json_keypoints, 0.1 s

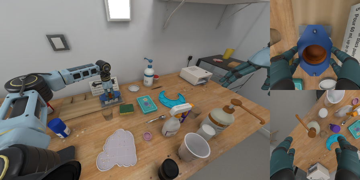R 549 -244 312, 0 0 -100, 0 100 0, 112, tips 18 -66 131, 19 66 131, -19 66 131, -19 -66 131. L 515 399 66, 0 0 -100, 70 71 0, 79, tips 19 47 131, 19 -49 131, -19 -49 131, -19 47 131. Base. Head 23 39. Camera 133 35 514, 71 30 -63, 39 -92 0
{"right": {"points": [549.1, -243.4, 431.6, 548.9, -309.5, 311.7, 549.0, -177.8, 311.5], "thumb": [18.5, -65.6, 130.7], "index": [18.6, 65.7, 131.2], "middle": [-18.6, 65.7, 131.2], "ring": [-18.6, -65.7, 131.2]}, "left": {"points": [514.9, 398.9, 186.0, 550.0, 434.1, 66.0, 480.1, 363.3, 66.0], "thumb": [18.5, 46.6, 130.6], "index": [18.6, -49.0, 131.1], "middle": [-18.6, -49.0, 130.9], "ring": [-18.6, 46.8, 131.4]}, "base": [0.0, 0.0, 0.000], "head": [0.400, 0.681]}

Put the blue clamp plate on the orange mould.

{"right": {"points": [548.8, -243.7, 431.5, 548.7, -309.6, 311.6, 548.8, -177.9, 311.5], "thumb": [18.2, -66.2, 130.4]}, "left": {"points": [515.2, 398.4, 185.8, 545.6, 428.7, 65.8, 485.3, 367.6, 65.8], "thumb": [18.5, 47.6, 130.6], "index": [18.6, -48.0, 131.1], "middle": [-18.6, -48.0, 130.9], "ring": [-18.6, 47.8, 131.4]}, "base": [0.0, 0.1, 0.000], "head": [0.399, 0.681]}
